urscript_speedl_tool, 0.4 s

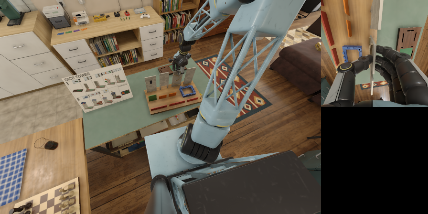R 145 640 698, -3 99 11, -27 -11 95, 0, tips 0 -15 175, 30 8 177, 0 8 177, -30 8 177. Camera 844, 0 87 49, 100 0 0

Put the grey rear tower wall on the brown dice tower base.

speedl(in_tool([0.002, 0.001, -0.003, 0.00, 0.00, 0.00]), a=5)
rq_move(255)
set_thumb([0.000, 0.000, 0.000])
set_index([0.000, 0.000, 0.000])
set_middle([0.000, 0.000, 0.000])
set_ring([0.000, 0.000, 0.000])
